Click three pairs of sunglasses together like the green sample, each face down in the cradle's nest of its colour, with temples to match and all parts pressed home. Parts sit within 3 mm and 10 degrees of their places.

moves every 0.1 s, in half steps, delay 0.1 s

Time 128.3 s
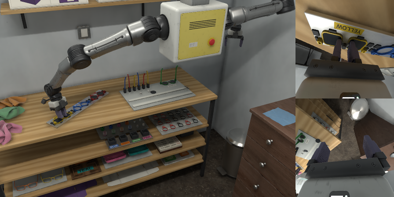C531 R649668715500600500598500482094e696585659 L370736588520597484549504587018e412632570

L500500500500500500495
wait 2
L500496500502500501500
L500494500503498503500
L501492498504496506500
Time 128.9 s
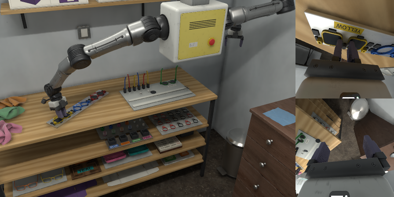C531 R649668715500600500598500482094e696585659 L370735588519597485548504587018e412632570

L501492498505494509500
L502494501506492511500
L502498501508490512500
L503500499510490513500
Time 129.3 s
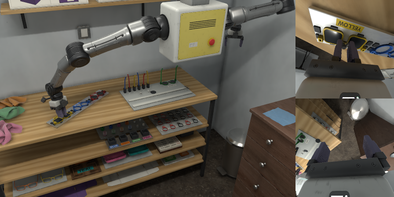C531 R649668715500600500598500482094e696585659 L371734588513599490544504590018e412628567

L502500496510490513500
L501500498510490513500
L503500499510492513500
L503500499507494509500
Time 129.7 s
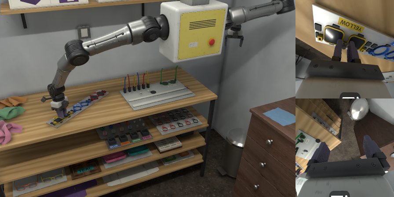C531 R649668715500600500598500482094e696585659 L371734588504600497537501593018e412624563

L501500498504494506500
L500502500503496503500
hold
L500500500
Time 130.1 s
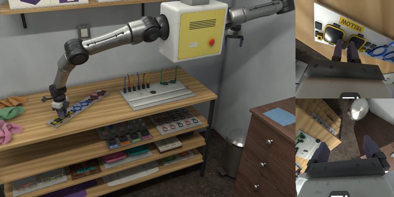C531 R649668715500600500598500482094e696585659 L371734588500600500534500594018e412622561

hold
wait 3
L499502502499502497500
L499506502500504496500
L501508503
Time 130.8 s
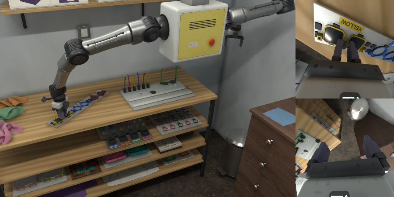C531 R649668715500600500598500482094e696585659 L371734588501600500535500594018e412622562

L502506501501502498500
L500506500
L498506499
hold
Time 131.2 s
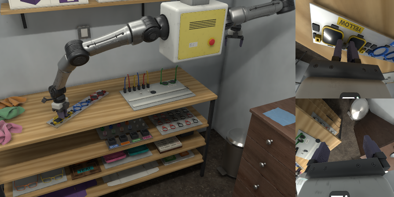C531 R649668715500600500598500482094e696585659 L371736588502600500536499593018e412624562

hold
hold
L501502498
hold
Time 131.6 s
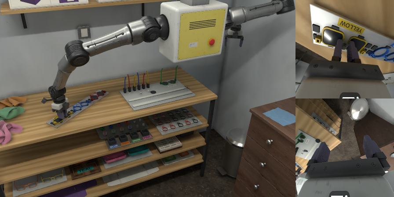C531 R649668715500600500598500482094e696585659 L371736588502600500536499593018e412625562

L499500497
hold
L501500498
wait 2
L500500500
hold
L499502502
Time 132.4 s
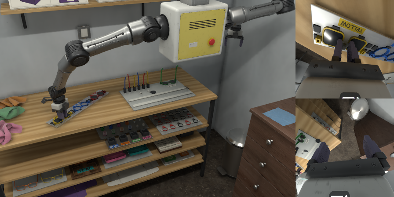C531 R649668715500600500598500482094e696585659 L371736588502600500536499593018e412625562

hold
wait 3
L500500500500500500510
L500500500500500500507
hold
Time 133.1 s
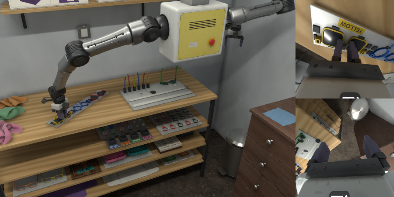C531 R649668715500600500598500482094e696585659 L371736588502600500536499593018e412625563

hold
hold
hold
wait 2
L500494500
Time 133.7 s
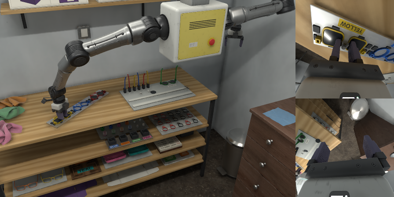C531 R649668715500600500598500482094e696585659 L371736588502600500536499593025e412625563

L501486498
L496482489499500502500
L491488474498500504500
L493498471
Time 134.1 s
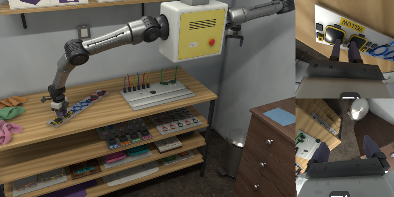C531 R649668715500600500598500482094e696585659 L370734586501600500536500593025e412623562

L497510481501500503500
L498512495
L500508500500500500500
hold
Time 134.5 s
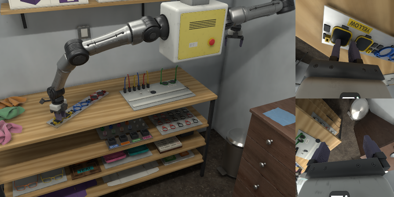C531 R649668715500600500598500482094e696585659 L369735583500600500536500593025e412622561

hold
L500506500
L500510500
L500516500
L500518500
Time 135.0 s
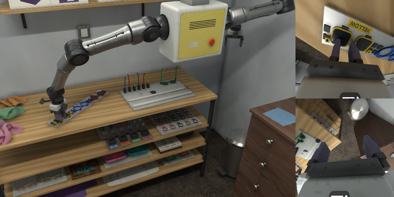C531 R649668715500600500598500482094e696585659 L369735583500600500536499593025e412623561

L502520501
L502518501
L502512501
L502506501
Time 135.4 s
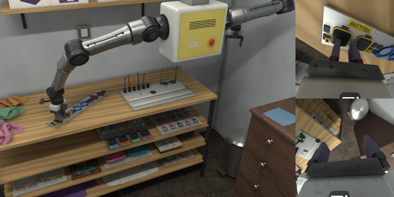C531 R649668715500600500598500482094e696585659 L369735583501600501536499593025e412623561

hold
L500504500
hold
hold
L500498500499500502526
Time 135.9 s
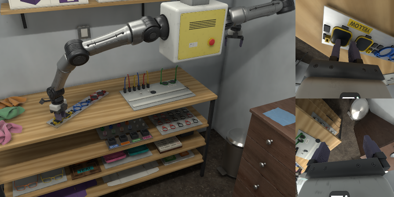C531 R649668715500600500598500482094e696585659 L369735583500600500536499593025e412623561

L504488502
L516474509
L531468518
L557472534
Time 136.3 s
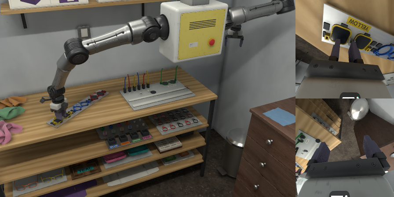C531 R649668715500600500598500482094e696585659 L371732584500600500536500593031e412620559

L582482547
L602492557
L609498560
L612500564
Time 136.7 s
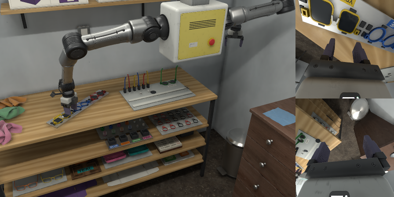C531 R649668715500600500598500482094e696585659 L386728593499600500536500593051e412613557

L610500563501498498500
L610500563
L612502564
L612502564e496538529
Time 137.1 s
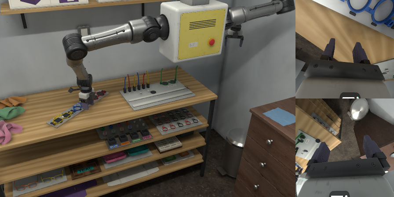C531 R649668715500600500598500482094e696585659 L410728606500600500536500593051e412615558

L612500564e498546534
L609500565e501556538
L613502562e506566542
L613502562e509570550
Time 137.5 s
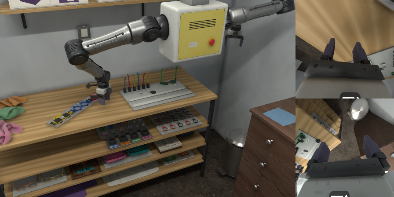C531 R649668715500600500598500482094e696585659 L433728620500600500536500593051e412625565

L610500563
L610500563
L612500564
L612500564
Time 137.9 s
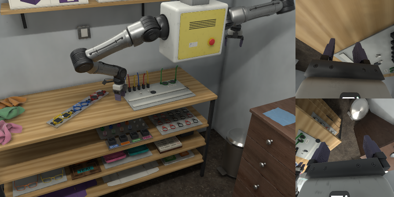C531 R649668715500600500598500482094e696585659 L457728633500600500535500593051e415641576

L612500564e543580582
L612500564e550578587
L612500564e558574588
L610500563e567570588
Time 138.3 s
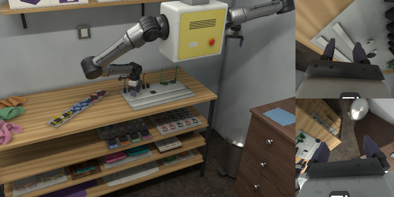C531 R649668715500600500598500482094e696585659 L480728647500600500535500594051e423658593

L607500566e573560588
L588502569e569546582
L564504573500498500500e560530574
L532510566
